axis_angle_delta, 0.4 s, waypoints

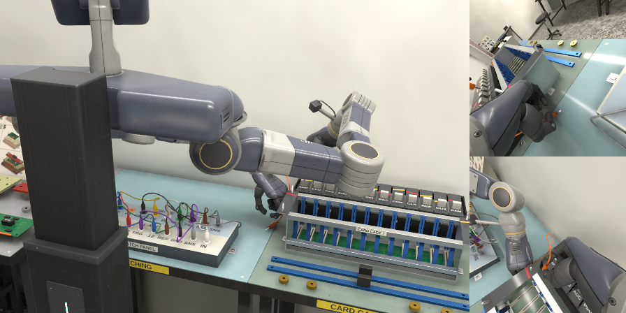R 488 -334 193, -34 27 -90, 84 53 -16, 0, tips 11 38 123, 17 56 126, 7 45 63, -10 43 56, -22 42 51. L 442 -244 45, 1 0 -100, 41 91 0, 5, tips 18 -32 107, 18 -62 108, 7 -43 74, -10 -40 66, -22 -39 59. Base. Camera -829 -550 787, 88 28 -39, 31 -95 1

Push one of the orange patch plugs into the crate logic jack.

right position: 0.0 0.0 0.0; rotation: 0.78 0.21 -0.58 0.5; gripper: 0.0; thumb: 0.8 2.6 -1.2; index: 0.4 -2.9 -1.5; middle: 0.0 0.0 0.0; ring: 0.0 0.0 0.0; little: 0.0 0.0 0.0
left position: -0.3 -0.2 -3.8; rotation: 0.22 0.17 -0.96 0.8; gripper: 0.6; thumb: 0.0 0.0 0.0; index: 0.1 0.0 0.0; middle: 0.0 0.0 -0.1; ring: 0.0 0.0 0.0; little: 0.0 0.0 0.0
base: 0.0 0.0 0.0
